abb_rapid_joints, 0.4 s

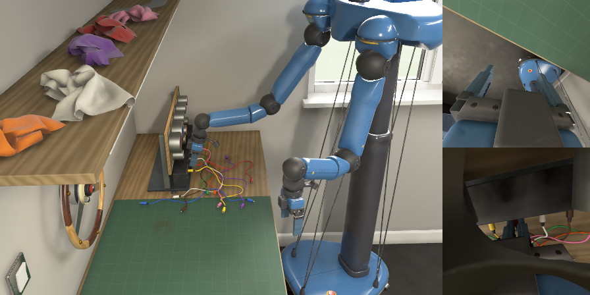R joints 3 29 60 -4 -74 13, 656 -255 907, 25 -7 -97, -27 -96 0, 11. L joints 25 9 105 0 -114 -25, 437 387 982, 0 0 -100, 0 -100 0, 94. Torso joints 801. Base. Camera 968 1509 1958, -22 -85 -48, -96 27 -3
T_ROB_R: MoveAbsJ [2.6,28.6,60.3,-3.6,-74.4,13.5], vmax, fine, tool0;
T_ROB_R: g_MoveTo 10.6;
T_ROB_L: MoveAbsJ [25.4,8.8,104.9,0.0,-113.6,-25.4], vmax, fine, tool0;
T_ROB_L: g_MoveTo 94.0;
Set_torso [800.6];
Set_base [0.0,0.0,0.0];

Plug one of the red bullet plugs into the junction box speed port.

T_ROB_R: MoveAbsJ [3.0,31.7,54.7,-3.7,-71.2,13.4], vmax, fine, tool0;
T_ROB_R: g_MoveTo 0.0;
T_ROB_L: MoveAbsJ [25.0,9.2,104.0,-0.2,-113.4,-25.1], vmax, fine, tool0;
Set_base [-0.3,0.1,0.0];
